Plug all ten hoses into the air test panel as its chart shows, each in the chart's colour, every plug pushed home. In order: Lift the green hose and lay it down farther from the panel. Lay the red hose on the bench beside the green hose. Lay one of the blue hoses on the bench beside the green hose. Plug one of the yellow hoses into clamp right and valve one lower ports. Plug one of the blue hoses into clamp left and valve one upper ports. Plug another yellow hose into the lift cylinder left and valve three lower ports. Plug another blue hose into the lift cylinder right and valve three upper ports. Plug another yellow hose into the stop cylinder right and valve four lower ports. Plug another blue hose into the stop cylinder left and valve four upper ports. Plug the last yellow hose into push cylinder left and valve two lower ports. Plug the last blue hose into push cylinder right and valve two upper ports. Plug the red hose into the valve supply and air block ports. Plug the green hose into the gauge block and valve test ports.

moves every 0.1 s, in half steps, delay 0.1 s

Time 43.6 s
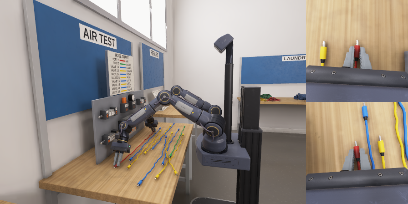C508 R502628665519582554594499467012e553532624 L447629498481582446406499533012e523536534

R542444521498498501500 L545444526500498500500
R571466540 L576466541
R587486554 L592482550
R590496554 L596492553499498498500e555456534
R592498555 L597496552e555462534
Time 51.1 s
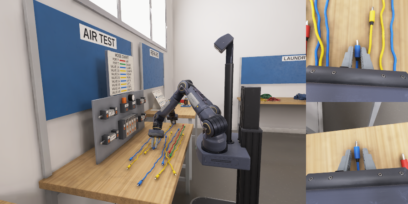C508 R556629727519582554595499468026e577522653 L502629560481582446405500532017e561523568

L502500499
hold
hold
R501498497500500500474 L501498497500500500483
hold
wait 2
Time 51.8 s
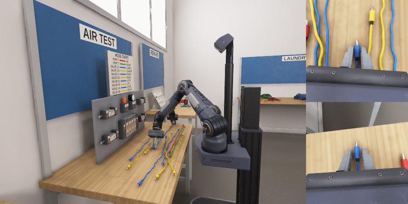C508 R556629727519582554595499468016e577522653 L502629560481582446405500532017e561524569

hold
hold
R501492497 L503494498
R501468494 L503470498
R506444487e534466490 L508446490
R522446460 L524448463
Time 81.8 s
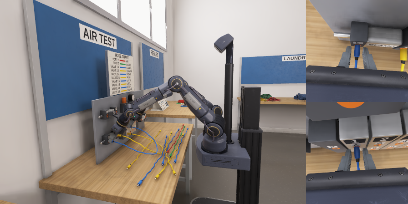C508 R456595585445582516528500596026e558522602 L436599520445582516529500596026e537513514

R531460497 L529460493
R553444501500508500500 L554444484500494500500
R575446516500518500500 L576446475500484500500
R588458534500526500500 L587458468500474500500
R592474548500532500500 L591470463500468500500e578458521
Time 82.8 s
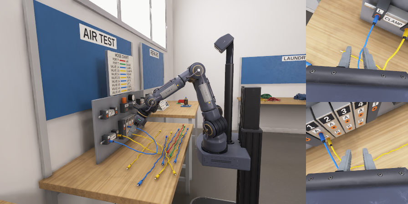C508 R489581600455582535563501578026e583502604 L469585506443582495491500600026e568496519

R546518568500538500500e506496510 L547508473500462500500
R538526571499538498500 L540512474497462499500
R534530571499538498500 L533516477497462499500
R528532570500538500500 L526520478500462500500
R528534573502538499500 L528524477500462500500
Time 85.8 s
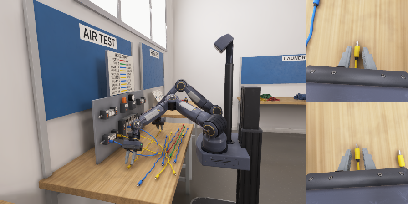C508 R517623663517582554596500471026e560520613 L466625494483581445404500529026e537547566

hold
hold
R502500499 L501500497
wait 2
R502498499
hold
R502500499
R502510499503500501500 L502504499502500499500
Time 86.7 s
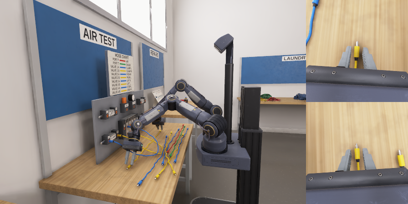C508 R517624662517582554596500471026e560520613 L466625494483581445405500530026e537548566

R502522499e486516500 L502508499
R500524500e485516503 L502514499
R501518502e489514502 L503516501500498500500
R503510501e493510500 L503512501
Re497504502
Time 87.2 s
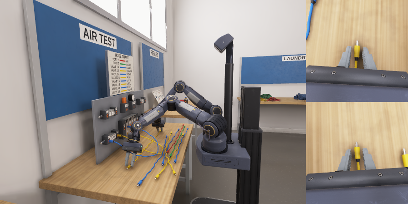C508 R517628662517582555596500471026e558523613 L466628494483582445404500529026e536549566

R502498499 L502498499
hold
R502498499500500500474 L502498499499500498474
hold
hold
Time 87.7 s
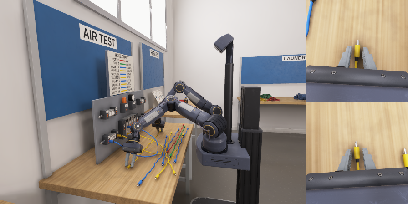C508 R517629662517582555596500471026e558523613 L466629494484582445404500529026e536549566

hold
hold
hold
R503494501 L504494500
R512470497 L512470497
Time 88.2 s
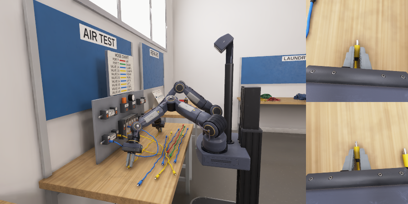C508 R517629662517582555596500471012e558523613 L466629494484582445404501529012e536549566

R527448490 L527448494
R559454481 L561454484
R590474473 L591474475
R605484471 L605484471e545456511
R605486468 L605484471500500500500
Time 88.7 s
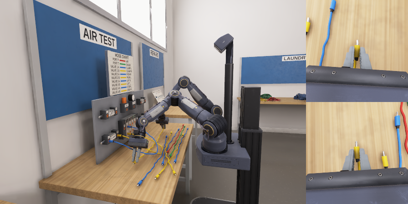C508 R529620659516582555596500471012e568512610 L478620491484582445404500529012e543538567

R594476468500498500500 L595468474500502500500
R577460467502494499500 L581448479500506500500
R545442471502488499500e579458511 L550420489500512500500
R509430477499486498500e572466523 L514400500499514498500
R488424481499484498500e567474523 L494390506499516498500
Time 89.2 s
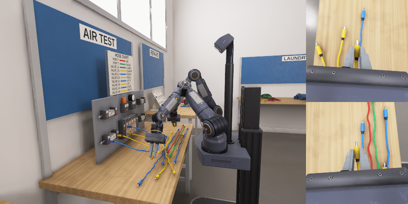C508 R550611650513582556597501476012e587499608 L501609485480582447406500534012e559522565

R481424481500482500500 L490390506498516501500
R478424476502480499500 L488390508498520501500
R473424472502476499500 L483390511500524500500
R466432465500470500500 L480402513500528500500
R462438460500466500500 L476414515500534500500
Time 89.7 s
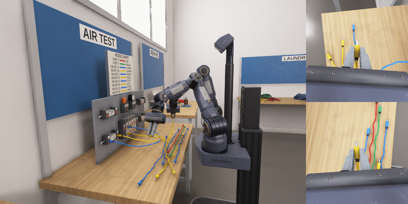C508 R545591644503582558600500495012e604494614 L498579487471582451414500551012e576510560

R459450455500464500500 L476430518500538500500
R459466455500464500500 L478454517500536500500
R457476456500462500500 L477470520500536500500
R457484456500462500500 L477482520500536500500
R459488455501462502500 L477488520500538500500
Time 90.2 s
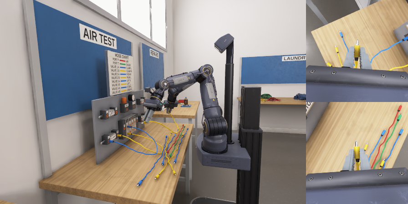C508 R533579632484582555596499529012e610493616 L491563492457582463436500577012e586500547

R460490452501462502500 L477488520501538502500
R461490454498464501500 L481488519501536502500
R459490455498462501500 L481490522500536500500
R461490454500462500500 L480490520500538500500
R460490452500462500500 L480488520501538502500
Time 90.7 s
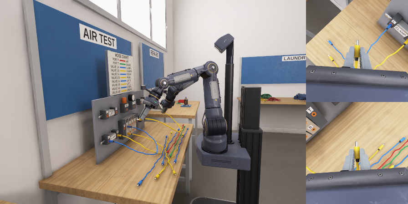C508 R522576620465582546580500560012e608493615 L485560498447582480466500594012e590494531

R460488452500462500500 L481488519501536502500
R461488454500462500500 L481488522500536500500
R462492456498464501500 L481490522500538500500
R459498455498464501500 L476490522500538500500
R447514458500464500500 L467492526500536500500e464504447
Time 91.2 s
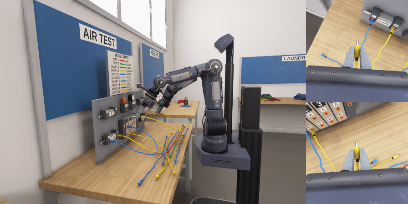C508 R510574607451582531554499584012e605494614 L479557504443582501501500600012e589492511

R435534466500464500500 L453492527500534500500e450506470
R432558482500474500500 L445496526501524502500e441508505
R432574498498484501500 L441500526501514502500e436512529
R436582508 L441504523500508500500
R440584515 L443504518
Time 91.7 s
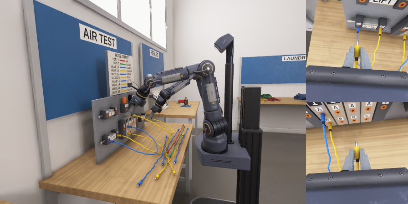C508 R492586600445582517529499596012e589498611 L465556511445582515527500596012e575494508

R443584518500500500500 L441504516
R444576520 L441506519
R444554520 L445506518
R450534518 L450506515
R472514511 L472502508
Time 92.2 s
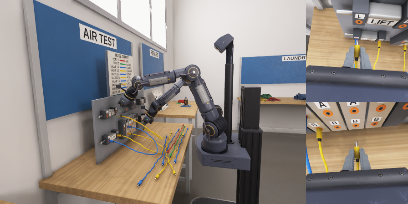C508 R475606605445582517528499596012e569511607 L449559516446582516529500596012e558500516

L493500504
L504496502501500502500
hold
hold
hold
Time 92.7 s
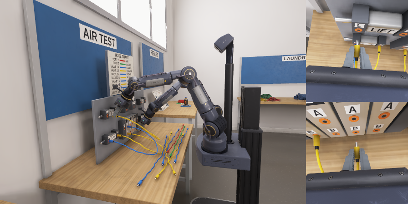C508 R472608606445582517529500596012e566513607 L445559517445582517528500596012e555501518

L503496501
L504494502
hold
hold
hold
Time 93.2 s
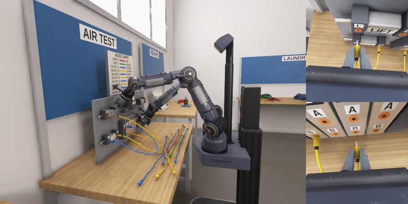C508 R471608606445582517529499596012e566514607 L445559517445582517528500596012e555501518

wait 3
R492498505 L491498504499500498500
R482500509 L481500507
R479500509498500501500 L479502509
R483498506 L483500506
R484496505 L484496505
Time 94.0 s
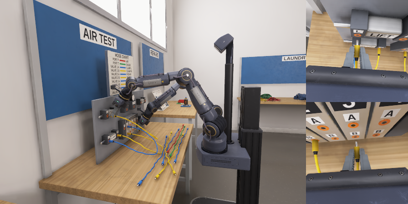C508 R468609607445582517529500596012e564515609 L441559519446583516528500596012e551504519

R484498505 L483498506
R484500505 L484498505498500501500
R482498509 L483498506
R478498510 L477500508
R477498508 L477500508
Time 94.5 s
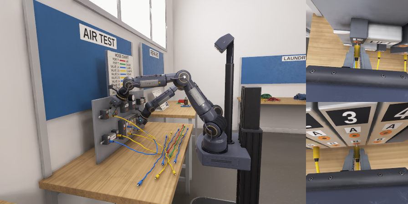C508 R464609608445582516529500596012e561518611 L437559520446583516528500596012e546507521

R475500509 L477500508
hold
R492498505 L493498504
R499498503 L499498503
R503498501 L503498501e509494506
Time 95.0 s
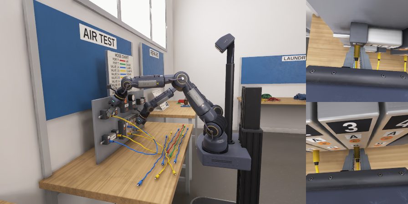C508 R463609609446583516528500596012e560520612 L436559520447583515529500596012e544509521

R504498502 L504498502
L504498502
hold
hold
R503498501500500500514 L503498501500500500514
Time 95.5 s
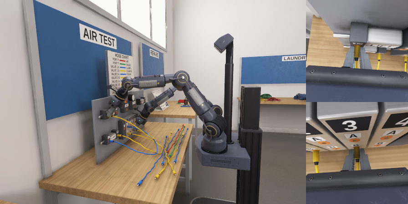C508 R463609609445582516528500596012e561519611 L436559520446583516528501596012e545507522

hold
hold
hold
hold
hold
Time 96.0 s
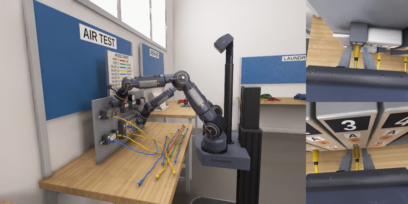C508 R463609609445582516528500596026e561519611 L436559520446583516528500596026e546507522

R512484497 L513484499
R529460493 L529460493
R550436492500504500500 L549452483500496500500
R565426494500510500500 L560462471500488500500
R573426496500516500500 L563482462500482500500
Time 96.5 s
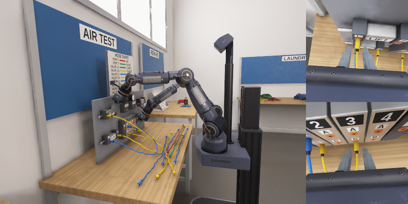C508 R470599607445582517530500595026e567512611 L443552517445583514526500597026e551503520

R579426497500522500500 L568498454500478500500
R583428499502526499500 L571510447500474500500e566474491
R588428500502528499500 L573516444500470500500e564478497
R588436503500530500500 L570524443500468500500
R583448506500534500500 L564532440500466500500
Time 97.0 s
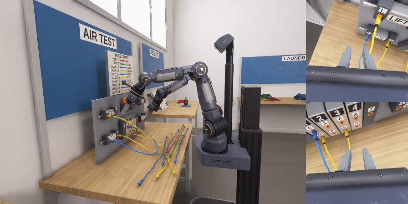C508 R492579606450582529550500586026e588499608 L461554503443582501502500600026e570495516

R576462511501536497500 L555540438499462498500
R566476514501536497500 L546546442499462498500
R557492515500536500500 L536552446498462501500
R551502517500536500500 L530556447498462501500
R548510519502536499500 L524560449500462500500
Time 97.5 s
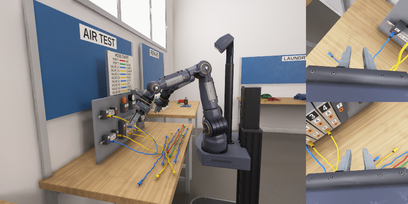C508 R510572609462582543575501566026e601494608 L473566487446582481468500595026e576494521

R543516520502536499500 L520562449500462500500
R541520516500534500500 L518562450500462500500
R542520518500534500500 L520564449500462500500
R542518518500536500500 L521564451498462501500
R541518516500536500500e490502495 L519562452498464501500
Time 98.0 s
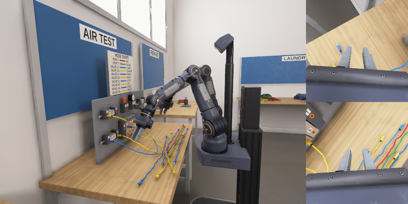C508 R522577614478582553593500537026e602494604 L478584473456582463436500577026e564500531

R542520518500534500500 L519562452500464500500
R541520519500534500500 L519562452500464500500
R541520516500534500500 L520562454500462500500
R542522513499534498500 L520562454500462500500
R536538512499530498500 L519560459500468500500e437560512
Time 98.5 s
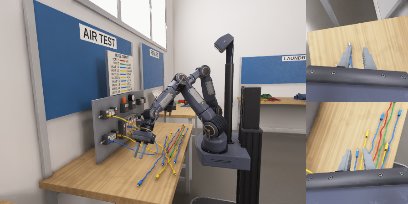C508 R532583618496582557600501505026e600495603 L483602459471582450413500550026e546511538

R528566510500524500500 L516556469500476500500
R519586507500514500500 L510542482500486500500
R509594503500506500500 L505530492500494500500
R503596501 L503522501
R502594499 L501520502
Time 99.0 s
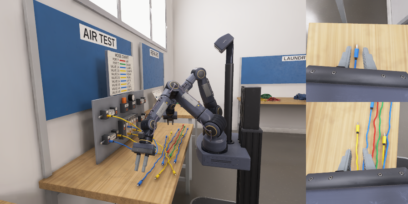C508 R537604620506582557599500490026e590499596 L485615453480582446406500535026e534523539

R497590502 L501524502
R487584506 L503526501
R472562508 L501526502
R455530512 L503524501
R458508513 L503518501
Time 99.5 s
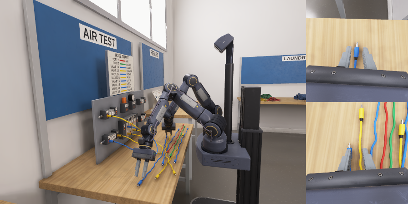C508 R533625622506582557599500490026e574510587 L485622453480582446407501536026e531526538

R481500507
hold
hold
hold
R504502500500504500500 L500508500501502502500
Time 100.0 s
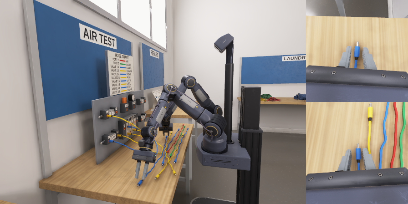C508 R528625623505582557600500490026e570513588 L485624453480582446407500536026e530527537

R506506498500510500500 L500520500499504503500
R504514500 L500524500498504501500
R503518501 L501520502
R503512501 L503510501
hold
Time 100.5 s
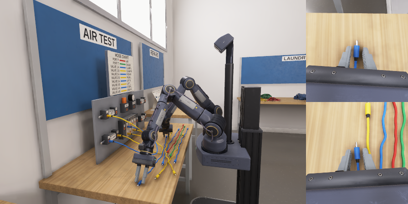C508 R529629622508582557599500486026e568515587 L485629453478582446407500538026e528528534

hold
hold
R501500502500500500474 L503498501500500500474
hold
hold
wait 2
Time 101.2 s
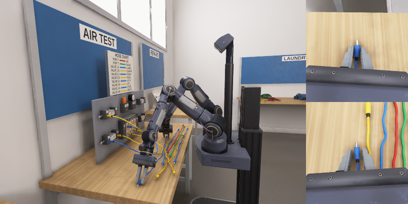C508 R529629623508582557599500486013e568515587 L485629453478582446407500538012e528528534

hold
R504482500 L506482501
R509454496 L510452501
R525434491 L524430501500502500500
R542430485500496500500 L545422500500504500500
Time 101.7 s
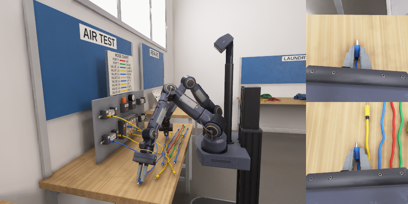C508 R530622622508582557599500486012e574509589 L486622453478582447408500538012e533522535

R538426485500492500500 L544418505500508500500
R517420489500490500500e559460533 L522408516500510500500
R498414494500488500500 L505398526500512500500
R491414497502486499500 L497396528500514500500
R488416493502486499500 L497400528499516498500
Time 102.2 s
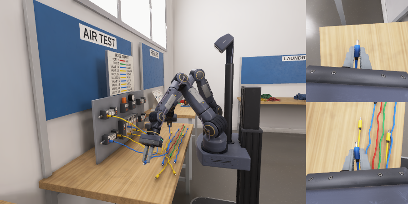C508 R535603618503582557600500494012e588500595 L493601456473582449411499545012e549510538

R487418491500484500500 L496402531499516498500
R484420489500480500500 L493404540500520500500
R481424489500476500500 L492408550498524501500
R475430487500472500500 L493418559498530501500e569480511
R472442487500468500500 L492432565500534500500
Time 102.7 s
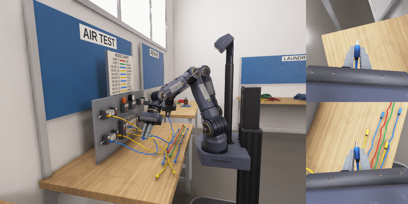C508 R531581616493582557599500512012e600495602 L491574466465582454421500561012e568501541

R470456483501466502500 L489448571500536500500
R471470481501466502500 L490466570500534500500
R471480481500464500500 L490478570500534500500
R471484481500464500500 L490486573500536500500
R472488482500466500500 L492490572500538500500
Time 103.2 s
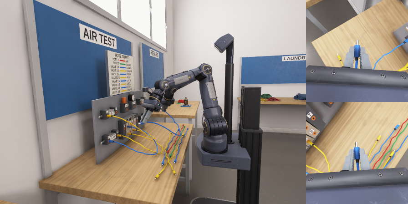C508 R522570611474582551589500545012e605493608 L488562487451581469447500585012e587496539

R471490481500466500500 L492490572500536500500
R473490480498464501500 L492488572502536499500
R473488480498464501500 L493488574502536499500
R473488480500466500500 L494490573500536500500
R474490481500466500500 L495490570500536500500
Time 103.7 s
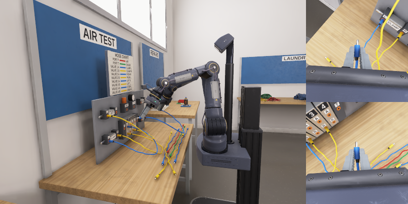C508 R514567606460582541572500570012e606493611 L486559505444582486476500597012e593494532

R473490480500466500500 L493490571501536502500
R473490480501466502500 L492488572501536502500
R465500482498466501500 L485488574500536500500
R454514484498464501500 L474492578502536499500
R442534492500470500500 L460496571502530499500
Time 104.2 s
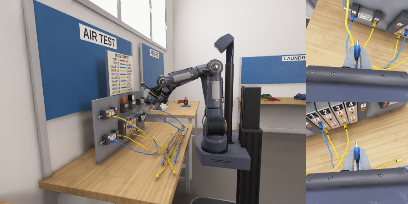C508 R505566601449582526546500589012e604494614 L483557525442582505510501599012e593492523

R433554500500478500500 L448498560500522500500
R432570508500486500500 L439500546500514500500
R436574515498494501500 L438504530
R439572516 L440506522501502502500e441520533
R437572517 L436506519e437524536
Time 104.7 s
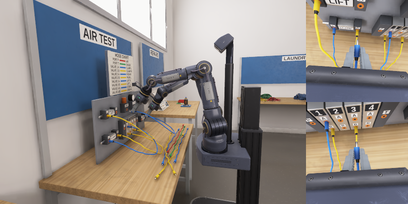C508 R486583602445582516529500596012e584501611 L467557540445582516528501596012e575495527

R438558518501500502500 L440506517e440524532
R447536517 L446506516
R463518512 L462504510
R484504505 L485500503
hold
